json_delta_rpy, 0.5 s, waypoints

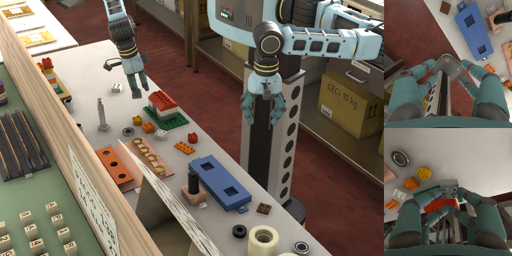R 406 -162 93, -16 12 -98, -58 -81 0, 24, tips 18 -18 130, 19 23 131, -19 6 127, -19 -4 126. L 384 321 195, 0 0 -100, 65 -76 0, 44, tips 19 30 131, 19 -30 131, -19 -30 131, -19 30 131. Base. Camera 1256 957 899, -57 -59 -57, -71 70 -2

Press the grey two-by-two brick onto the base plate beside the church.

{"right": {"position": {"x": -20.2, "y": 104.2, "z": 32.6}, "rotation": {"roll": 0.2, "pitch": 0.4, "yaw": -36.3}, "grip": 0.09, "thumb": {"thumb_x": 0.1, "thumb_y": 28.5, "thumb_z": -14.4}, "index": {"index_x": 0.0, "index_y": -44.0, "index_z": -26.0}, "middle": {"middle_x": 0.0, "middle_y": -27.2, "middle_z": -19.6}, "ring": {"ring_x": 0.0, "ring_y": 25.6, "ring_z": -19.2}}, "left": {"position": {"x": 0.0, "y": 0.4, "z": -0.2}, "grip": 0.40, "thumb": {"thumb_x": 0.0, "thumb_y": 0.6, "thumb_z": 0.0}, "index": {"index_x": 0.0, "index_y": -0.3, "index_z": 0.0}, "middle": {"middle_x": 0.0, "middle_y": -0.4, "middle_z": 0.0}, "ring": {"ring_x": 0.0, "ring_y": 0.8, "ring_z": 0.0}}}
